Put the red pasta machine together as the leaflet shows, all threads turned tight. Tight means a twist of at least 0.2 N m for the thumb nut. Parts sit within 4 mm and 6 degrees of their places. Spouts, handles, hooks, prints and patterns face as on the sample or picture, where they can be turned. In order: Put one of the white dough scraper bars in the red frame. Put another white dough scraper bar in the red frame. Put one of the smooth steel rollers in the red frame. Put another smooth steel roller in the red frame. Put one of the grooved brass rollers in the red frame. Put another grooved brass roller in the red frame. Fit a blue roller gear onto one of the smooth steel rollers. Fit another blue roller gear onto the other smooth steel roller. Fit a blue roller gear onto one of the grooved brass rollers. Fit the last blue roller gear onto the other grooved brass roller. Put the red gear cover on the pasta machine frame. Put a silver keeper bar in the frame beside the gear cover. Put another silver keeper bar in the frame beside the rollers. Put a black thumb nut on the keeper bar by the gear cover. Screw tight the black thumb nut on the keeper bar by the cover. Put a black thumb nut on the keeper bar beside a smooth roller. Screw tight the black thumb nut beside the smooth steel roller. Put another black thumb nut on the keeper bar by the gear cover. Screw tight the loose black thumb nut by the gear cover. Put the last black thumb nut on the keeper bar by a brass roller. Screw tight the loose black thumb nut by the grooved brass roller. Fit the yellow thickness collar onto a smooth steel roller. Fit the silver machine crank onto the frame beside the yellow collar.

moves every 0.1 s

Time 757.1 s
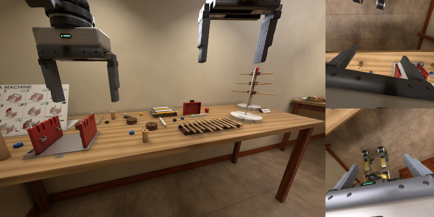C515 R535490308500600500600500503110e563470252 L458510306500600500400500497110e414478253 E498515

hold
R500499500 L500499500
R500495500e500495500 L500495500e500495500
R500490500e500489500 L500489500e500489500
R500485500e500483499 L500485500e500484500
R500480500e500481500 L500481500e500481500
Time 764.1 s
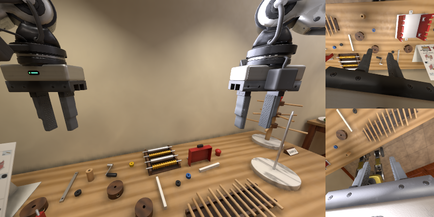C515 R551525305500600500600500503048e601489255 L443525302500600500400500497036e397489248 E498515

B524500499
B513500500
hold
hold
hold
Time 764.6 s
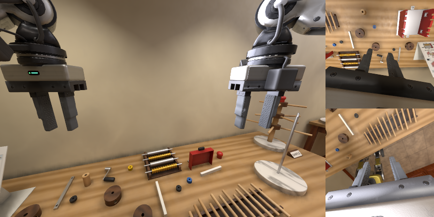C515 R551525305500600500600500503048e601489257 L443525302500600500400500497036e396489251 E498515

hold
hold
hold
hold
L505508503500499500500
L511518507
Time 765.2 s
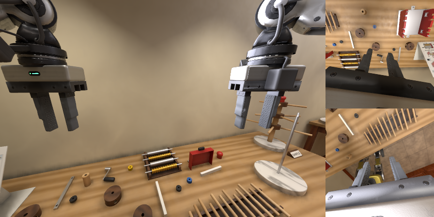C515 R551525305500600500600500503048e601489257 L444526303500600500400500497036e397489251 E498515

L519530513500498500500
L525539517500496500500e513500520
L529545519500495500500e518500524
L531548520500495500500e521503528
L532550520500496500500e523506531
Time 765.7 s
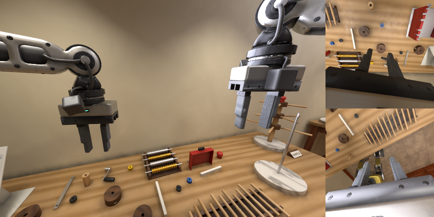C515 R551525305500600500600500503048e601489257 L457547312500600500401500490036e404490263 E498515

L532550521500496500500e526509532
L532549521501495499500e528511532
L531549521501495499500e530514532
L531549521500495499500e533518532
L532550521500495500500
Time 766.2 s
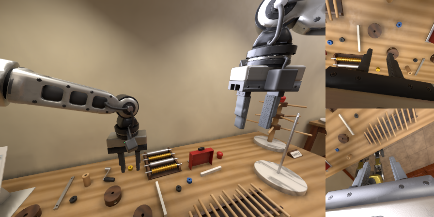C515 R551525305500600500600500503048e601489257 L474574323500600499402500481036e421497281 E498515

L532550522501496500500
L532550522501496500500
L531550521501495499500e531541526
L531549521501495499500
L527547519501496500500
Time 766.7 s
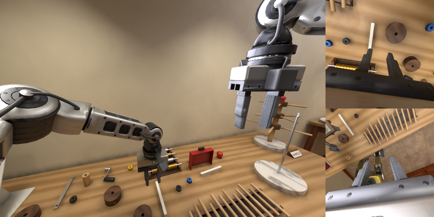C515 R551525305500600500600500503048e601489257 L491601334500600499404500473036e439516295 E498515

L522544515501497500500
L513534509
L504523504e503522504
L499512502e498514503
hold
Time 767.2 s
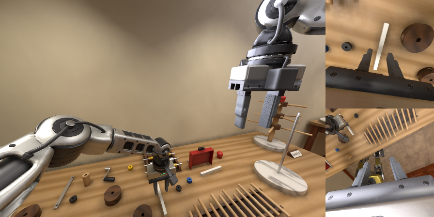C515 R551525305500600500600500503048e601489257 L498617338500600500404500471036e446530298 E498515

hold
hold
L500506499
L500513498
L500519497
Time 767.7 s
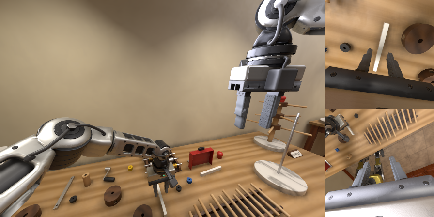C515 R551525305500600500600500503048e601489257 L497620337500600500404500471036e446531299 E498515

L500520498
L500518499
L500514500
L500508500
hold
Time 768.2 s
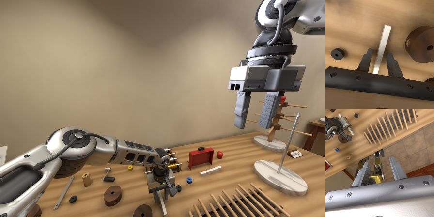C515 R551525305500600500600500503048e601489257 L497628337500600500404500471036e448537299 E498515

hold
L500500500500500500464
hold
hold
hold
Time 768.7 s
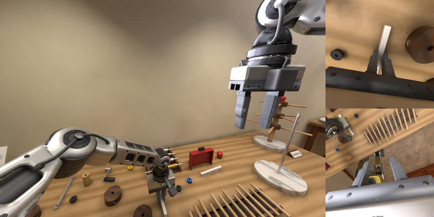C515 R551525305500600500600500503048e601489257 L497628337500600500404500471011e448537299 E498515

L500499500
L500494500
L500487500
L500481500
L500476500
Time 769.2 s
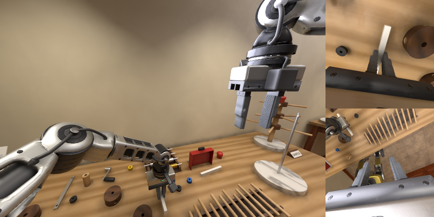C515 R551525305500600500600500503048e601489257 L497622337500600500404500471011e446534299 E498515

L500472500
L500471500
L500477500
L500484500
L500493500
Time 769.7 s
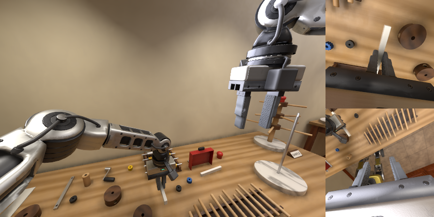C515 R551525305500600500600500503048e601489257 L497610337500600500404500471011e444526298 E498515

L500498500
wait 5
B500500505
B500500518
L499500500 B500500536
R498500501 B500500551
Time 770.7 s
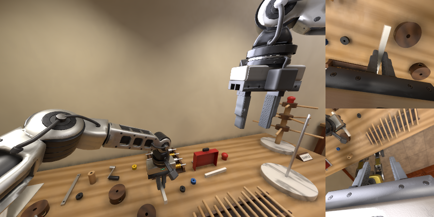C515 R551525305500600500600500503048e600489259 L497610337500600500404500471011e442526297 E498515

L498500501500499500500 B500500560
B500500562
B500500556
B500500543
L501500499 B500500525
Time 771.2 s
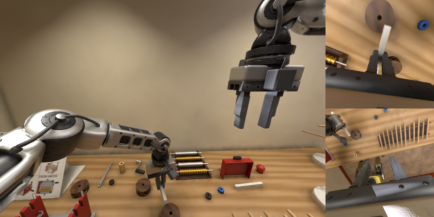C515 R551525305500600500600500503048e600489258 L497610337500600500405500470011e443526297 E498515

hold
R502500499 L502500500
hold
hold
hold
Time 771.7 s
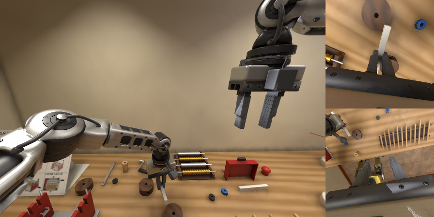C515 R551525305500600500600500503048e601489257 L497610337500600500405500470011e444526298 E498515

L493496498500497500500
L484491496500492500500
L472484494500487500500
L462480491500483500500
L455476490500479500500
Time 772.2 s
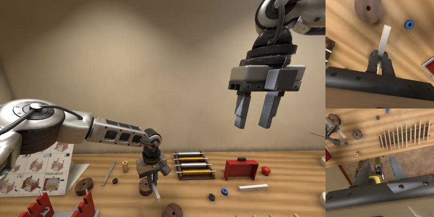C515 R551525305500600500600500503048e601489257 L486604334500600501412500453011e433519295 E498515

L452474488499477500500
L450474488499477500500e453484479
L449475488499477500500e453489476
L448479488500477500500e453496474
L447483487500476501500e452504472
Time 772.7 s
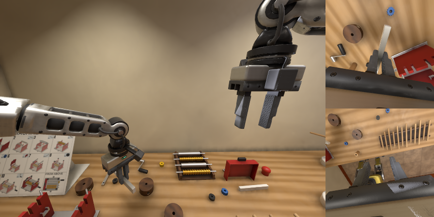C515 R551525305500600500600500503048e601489257 L459591328501600501439501421011e408511283 E498515

L446488487499476501500e455509471
L445493488499477500500e457514469
L444497488500477500500e460516466
L444499487500477501500e464519465
L447501487500478501500e470520467
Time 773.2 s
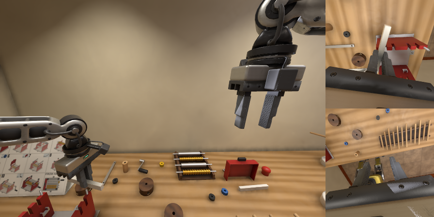C515 R551525305500600500600500503048e601489257 L433587322500600500475501403011e385519265 E498515

L452503488499479500500
L465511492499485500500
L479518495500492501500
L491520498500497501500
L497517500e498512501
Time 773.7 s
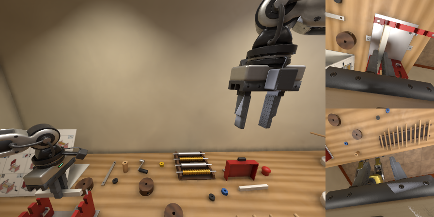C515 R551525305500600500600500503048e601489257 L414593317500600500502500400011e378526256 E498515

L499510500
hold
hold
hold
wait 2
L499503501
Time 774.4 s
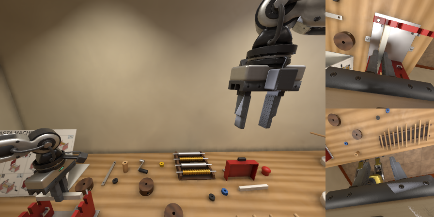C515 R551525305500600500600500503048e601489257 L413596317500600500503500400011e377528256 E498515

L498506502
L498510501
L500514501
L500522500
L500527500
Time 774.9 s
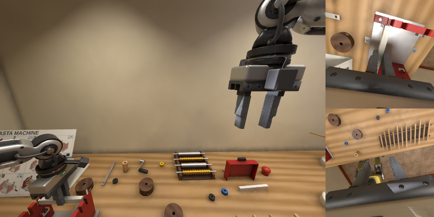C515 R551525305500600500600500503048e601489257 L413603318500600500502500400011e377530257 E498515

L500524500
L500517500
L500513500
L500510500
L500506500
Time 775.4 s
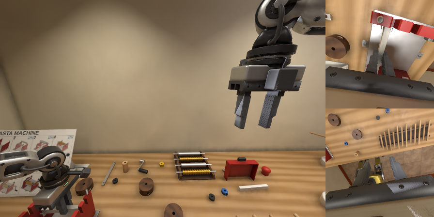C515 R551525305500600500600500503048e601489257 L413612318500600500502500400011e378533259 E498515

hold
hold
L500500500500500500500
hold
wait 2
R503505502500507500500 L500500500500500500513
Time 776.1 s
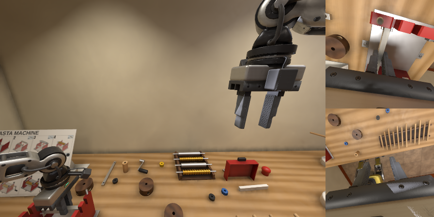C515 R551525305500600500600500503048e601489257 L413613318499600500503500400011e378533260 E498515

R506510505500515500497 L500499500
R509514507501523500500e508509503 L500492500500501499500
R511517509501528500500 L500481500
R512520510501530501500e510512503 L500466500
R513521510501531501500e510513503 L501454500
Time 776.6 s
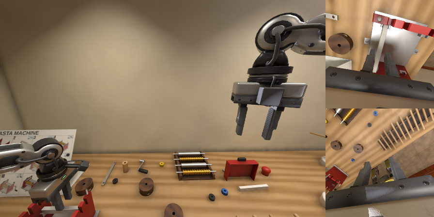C515 R556534310500600501590501456045e605494258 L413602317500600500502500400024e377531257 E498515

R513521510501532501500e509512502 L504446498
R513520510501533500497e509513503 L509443495500501500500
R513520510501533501500 L516443492500502500500
R513520510501533501500 L523445489500504500500
R513521510501532501500e508513503 L526447488499504500500
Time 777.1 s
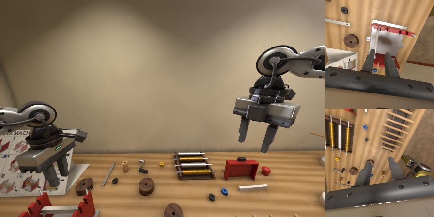C515 R563545315500600503548503412042e609500259 L421572313500600501497501400024e378523255 E498515

R513520510501532501497e508514503 L526448487499504500500
R513521511501533501500e506511502 L526448487500504500500
R513520510501533501500e506514503 L526448487500504500500
R512520510501532502500 L526448487499504500500e516472505
R513521510501532502500 L526448488499504500500e518471505
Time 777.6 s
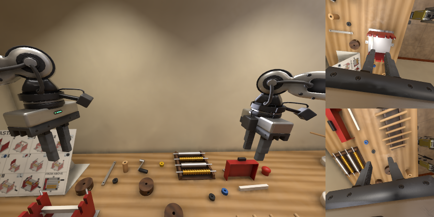C515 R570556321499600505489505401039e613507260 L435543306500600500490500400024e384510257 E498515

R513521510501533501500e505512503 L524451488500504500500e518473504
R512520510501533502496e507518505 L521457489500504499500
R513520511501532502500e506516503 L516468492
R513520511501532502496 L510480495500501500500e511486500
R512520510501532502500e504513502 L504491498500501500500e506492498
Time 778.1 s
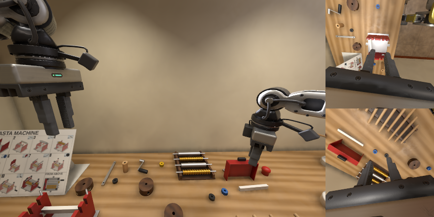C515 R577568326499600506434504425033e616514262 L443525302500600501485501401024e392498258 E498515

R512520510501533502500e504514503 L501497500
R513521510501533502500e503510502
R513521510501532502500
R513521510501532502500
R512520510501532503496e502513503
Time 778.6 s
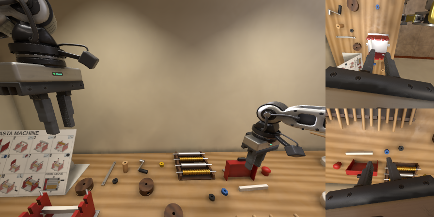C515 R584579332500600508403502476033e617520263 L443525302500600500485500401024e393498258 E498515

R513520510500533503500
R513520510500533503500
R513520510501532503500
R512521510501532502500
R513521510501532502500
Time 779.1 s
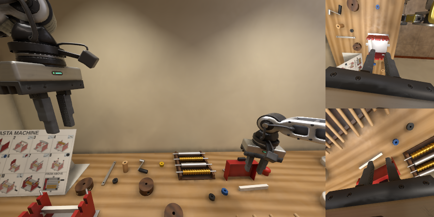C515 R590589337499600509405497530029e617525266 L443525302500600500485501401024e393497258 E498515

R513520511501532503496
R513520511501532504500
R512520510501532503500
R512520510501533503500
R512520510501533503500
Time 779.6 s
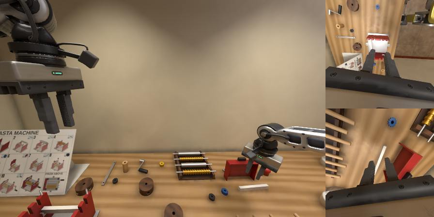C515 R598601343499599511444491583025e616528269 L443525302500600500485501401024e393497258 E498515

R512520510501532504500
R512521510501531504497
R511522509500527503500
R509523508500521502500
R505522506501512501500
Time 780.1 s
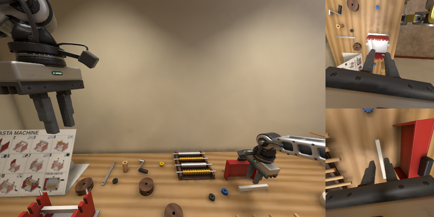C515 R603613348499599512490488599022e613533274 L443525302500600500485500401024e393497258 E498515

R502519503
R500511501
R499504501500500500500
hold
R500500500
R500501499
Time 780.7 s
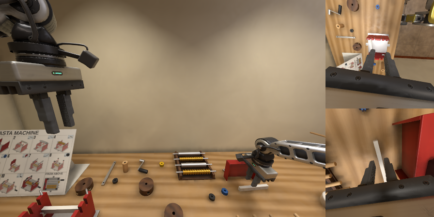C515 R603617348499599512492488599022e612536275 L443525302500600500485500401024e393497258 E498515

R500506500
R500513501
R499518502
R499520501
R499518502
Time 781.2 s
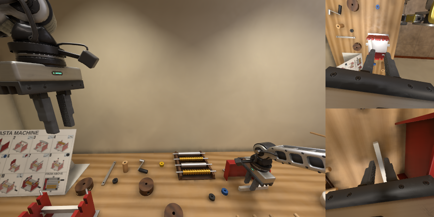C515 R603624349499599512492488599022e611539277 L443525302500600500485500401024e393497258 E498515

R499514501
R500508501
hold
hold
R500500500500499500478
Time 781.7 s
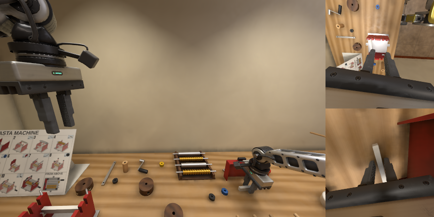C515 R603628349499599512491488599022e610541278 L443525302500600500485500401024e393497258 E498515

hold
hold
hold
R500499500
R500494500
